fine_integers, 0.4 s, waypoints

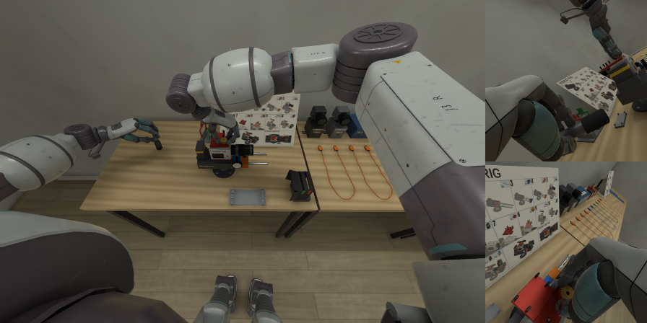R 558 157 223, -1 9 -100, 33 -94 -9, 19, tips 21 38 153, 34 76 154, 9 78 154. L 590 515 156, 40 -50 -77, -47 61 -64, 14, tips 22 -40 153, 34 -73 155, 9 -74 154. Base. Head 8 54. Camera 102 10 718, 58 8 -81, 14 -99 0
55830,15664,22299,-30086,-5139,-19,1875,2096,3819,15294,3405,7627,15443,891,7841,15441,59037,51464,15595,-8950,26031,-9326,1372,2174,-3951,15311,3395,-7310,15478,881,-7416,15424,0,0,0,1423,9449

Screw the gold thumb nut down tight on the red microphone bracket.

55679,15712,22297,-30098,-5159,43,377,2290,4624,15093,3269,7169,15305,856,7456,15316,59006,51517,15567,-8915,26085,-9317,65,2366,-5749,14815,3298,-6510,15158,831,-6559,15063,-44,-36,2,1426,9445
